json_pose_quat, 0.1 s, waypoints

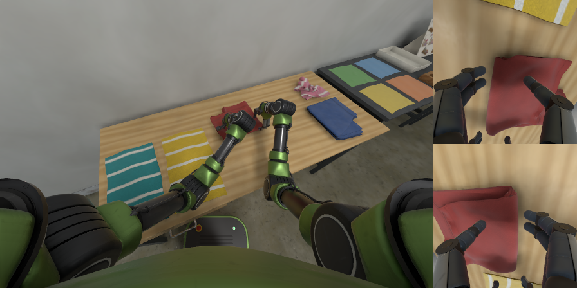R 680 -253 871, 18 7 -98, -90 -39 -19, 64, tips 0 -41 146, 12 40 146, -12 40 147. L 601 -65 871, 18 8 -98, 87 44 19, 64, tips 0 41 146, 12 -40 147, -12 -40 147. Base. Head 0 57. Camera 103 -2 1530, 54 0 -84, 0 -100 0
{"right": {"position": [0.680, -0.253, 0.871], "rotation": [0.080, -0.833, 0.544, -0.054], "gripper": 0.064, "thumb": [0.000, -0.041, 0.146], "index": [0.012, 0.040, 0.146], "middle": [-0.012, 0.040, 0.147]}, "left": {"position": [0.601, -0.065, 0.871], "rotation": [0.055, 0.521, 0.848, 0.080], "gripper": 0.064, "thumb": [0.000, 0.041, 0.146], "index": [0.012, -0.040, 0.147], "middle": [-0.012, -0.040, 0.147]}, "base": [0.000, 0.000, 0.000], "head": [0.000, 1.002]}

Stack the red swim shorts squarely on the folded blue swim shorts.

{"right": {"position": [0.690, -0.253, 0.837], "rotation": [0.056, -0.832, 0.551, -0.036], "gripper": 0.065, "thumb": [0.000, -0.042, 0.146], "middle": [-0.012, 0.041, 0.147]}, "left": {"position": [0.613, -0.067, 0.837], "rotation": [0.039, 0.529, 0.846, 0.055]}, "head": [0.003, 1.001]}
